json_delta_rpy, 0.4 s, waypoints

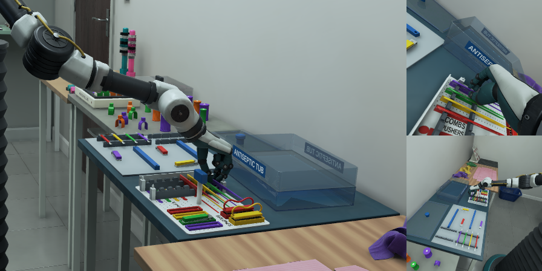R 386 -668 30, 9 0 -100, 93 -36 9, 4, tips 14 37 124, 24 56 127, 6 56 125, -10 43 56, -22 42 51. Base. Camera -820 -1747 542, 71 66 -24, 69 -72 6

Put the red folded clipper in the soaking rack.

{"arm": {"position": {"x": 8.9, "y": 21.5, "z": 29.5}, "rotation": {"roll": 0.6, "pitch": 0.0, "yaw": 2.5}, "grip": 0.09, "thumb": {"thumb_x": 0.0, "thumb_y": -1.6, "thumb_z": 0.1}, "index": {"index_x": 0.0, "index_y": 3.7, "index_z": -1.1}, "middle": {"middle_x": 0.0, "middle_y": 1.0, "middle_z": 0.0}, "ring": {"ring_x": 1.0, "ring_y": -3.0, "ring_z": 5.2}, "little": {"little_x": 1.0, "little_y": -1.0, "little_z": 4.0}}, "base": {"forward": 0.0, "left": -0.1, "turn_left": 0.0}}
